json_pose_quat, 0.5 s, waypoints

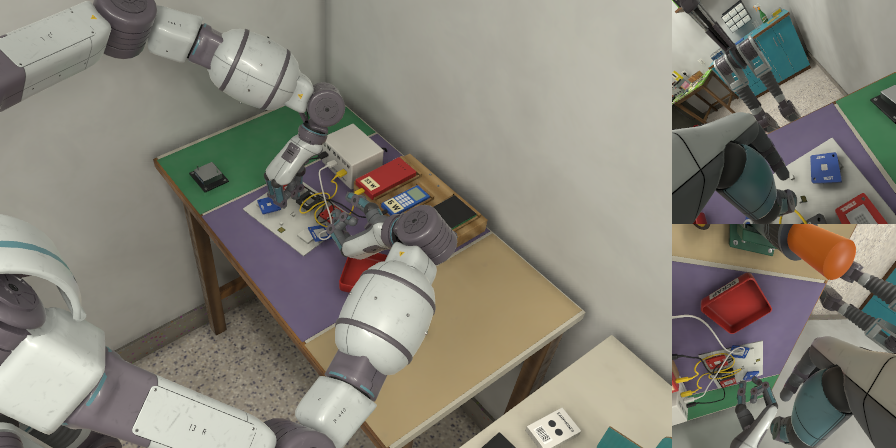R 678 -27 212, 21 97 -6, -65 10 -75, 12, tips 21 35 153, 23 81 155, 9 54 93. L 671 185 71, 7 1 -100, 98 19 7, 6, tips 22 -39 153, 24 -76 155, 9 -54 92. Base. Camera 87 -815 1234, 40 55 -74, 82 -58 1
{"right": {"position": [0.678, -0.027, 0.212], "rotation": [0.665, -0.649, 0.328, 0.171], "gripper": 0.012, "thumb": [0.021, 0.035, 0.153], "index": [0.023, 0.081, 0.155], "middle": [0.009, 0.054, 0.093]}, "left": {"position": [0.671, 0.185, 0.071], "rotation": [0.023, 0.636, 0.771, 0.024], "gripper": 0.006, "thumb": [0.022, -0.039, 0.153], "index": [0.024, -0.076, 0.155], "middle": [0.009, -0.054, 0.092]}, "base": [0.000, 0.000, 0.000]}

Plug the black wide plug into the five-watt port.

{"right": {"index": [0.023, 0.082, 0.155]}, "left": {"position": [0.673, 0.186, 0.061], "thumb": [0.021, -0.039, 0.153], "index": [0.024, -0.077, 0.155]}}
